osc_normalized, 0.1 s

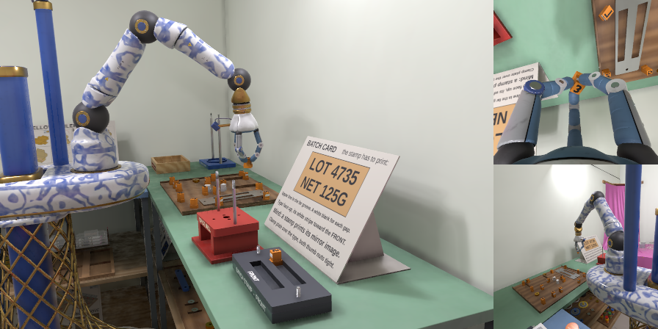R 528 -170 189, 7 2 -100, 69 72 6, 15, tips 0 -12 143, 16 5 145, -17 6 145. Base. Camera 104 -1452 422, 31 93 -18, 95 -32 -3

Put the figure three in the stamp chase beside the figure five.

[-0.012, -0.049, 0.011, -0.002, -0.005, 0.028, 0.99, 0.000, 0.000, 0.000, 0.000, 0.000, 0.000, 0.000, 0.000, 0.000, 0.000, 0.000, 0.000]
